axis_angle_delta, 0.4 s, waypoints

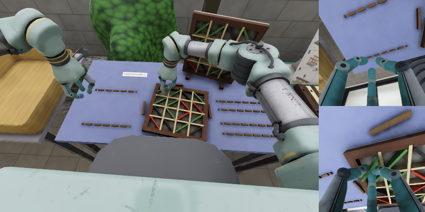R 556 10 49, -10 11 -99, -80 -59 2, 1, tips 0 -13 146, 4 4 145, -6 4 144. L 414 328 176, 0 0 -100, 21 -98 0, 21, tips 0 18 147, 17 -9 147, -16 -9 147. Base. Camera 96 7 599, 54 4 -84, 7 -100 0

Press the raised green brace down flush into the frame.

right position: 0.0 0.0 -1.1; rotation: -0.71 0.41 0.58 0.6; gripper: 2.6; thumb: 0.0 2.6 -1.7; index: -2.8 -1.8 -2.7; middle: 2.7 -1.6 -2.4
left position: 0.0 0.0 0.0; gripper: 2.1; index: 0.0 0.0 0.0; middle: 0.0 0.0 0.0
base: 0.0 0.0 0.0
